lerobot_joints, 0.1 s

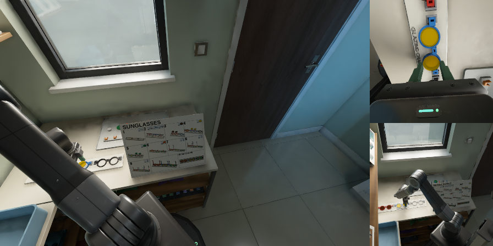R joints -11 58 84 0 38 -44, 585 36 43, 0 0 -100, 83 -56 0, 43. Torso joints 493. Base. Head -46 45. Camera -111 -58 777, 49 -51 -71, -72 -69 0
{"j1.pos": -11.2, "j2.pos": 58.2, "j3.pos": 84.0, "j4.pos": -0.4, "j5.pos": 37.7, "j6.pos": -44.1, "grip.pos": 39, "t1.pos": 492.9, "forward.pos": 0.0, "left.pos": 0.0, "turn_left.pos": 0.0, "pan.pos": -46.2, "tilt.pos": 45.2}

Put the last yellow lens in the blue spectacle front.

{"j1.pos": -11.0, "j2.pos": 58.8, "j3.pos": 84.1, "j4.pos": -0.4, "j5.pos": 37.1, "j6.pos": -44.3, "grip.pos": 36, "t1.pos": 492.9, "forward.pos": 0.0, "left.pos": 0.0, "turn_left.pos": 0.0, "pan.pos": -46.2, "tilt.pos": 45.2}
